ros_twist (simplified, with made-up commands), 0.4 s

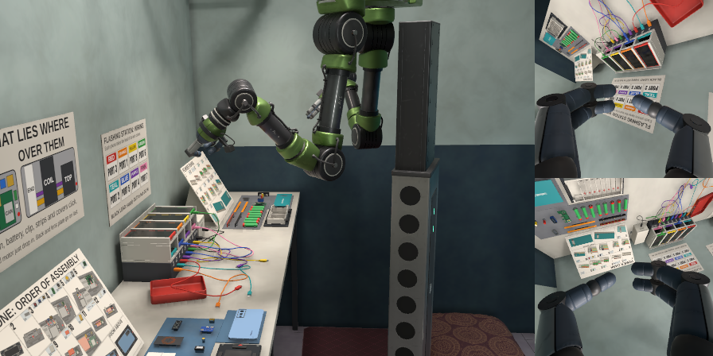R 420 -454 454, 57 46 -68, -40 88 26, 19, tips 0 -19 130, 12 17 131, -12 18 130. L 426 449 455, 56 -47 -68, 41 87 -26, 20, tips 0 19 129, 12 -18 130, -12 -18 131. Base. Camera -373 1787 735, 40 -89 -23, -92 -40 -3

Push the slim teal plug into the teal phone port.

right_twist: {linear: {x: 0.000, y: 0.001, z: 0.000}, angular: {x: 0.00, y: 0.00, z: 0.00}}
right_gripper: {position: 0.019}
right_thumb: {thumb_x: 0.000, thumb_y: 0.000, thumb_z: 0.000}
right_index: {index_x: 0.000, index_y: 0.000, index_z: 0.000}
right_middle: {middle_x: 0.000, middle_y: 0.000, middle_z: 0.000}
left_twist: {linear: {x: -0.001, y: 0.001, z: 0.000}, angular: {x: 0.00, y: 0.00, z: 0.00}}
left_gripper: {position: 0.020}
left_thumb: {thumb_x: 0.000, thumb_y: 0.000, thumb_z: 0.000}
left_index: {index_x: 0.000, index_y: 0.000, index_z: 0.000}
left_middle: {middle_x: 0.000, middle_y: 0.000, middle_z: 0.000}
cmd_vel: {linear: {x: -0.030, y: 0.017}, angular: {z: 0.522}}
